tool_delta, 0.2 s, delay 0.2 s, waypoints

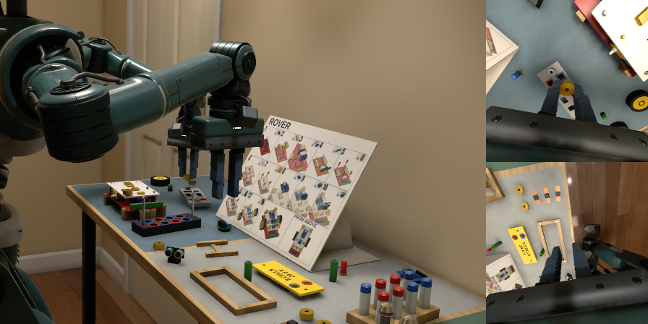R -16 251 981, 0 100 0, -82 0 -57, 19. L -130 377 1638, 0 100 0, -87 0 49, 23. Base. Camera 471, 1 20 98, 100 -5 0

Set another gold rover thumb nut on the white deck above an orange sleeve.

R500500500 L577518500500501415477 B500500500
